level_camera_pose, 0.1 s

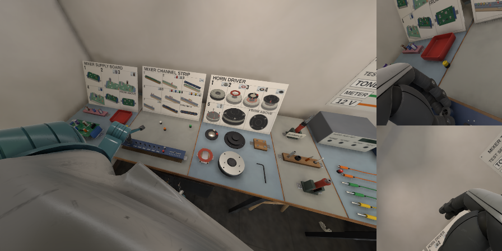R 478 193 83, -82 -10 57, 57 -2 82, 96, tips 15 -12 123, 21 106 124, 4 106 125. L -326 581 384, 2 100 3, 70 1 -71, 12, tips 15 -31 125, 24 -58 126, 7 -58 125. Base. Head 35 50. Camera 641, 0 77 64, 100 0 0
R619548271418490557557498582096t500500500i500500500m500500500 L418645346502600503570501429012t500500500i500500500m500500500 B500500500 E500500

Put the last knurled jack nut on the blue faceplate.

L418645346500600500546500411000t501493498i499504499m500503499
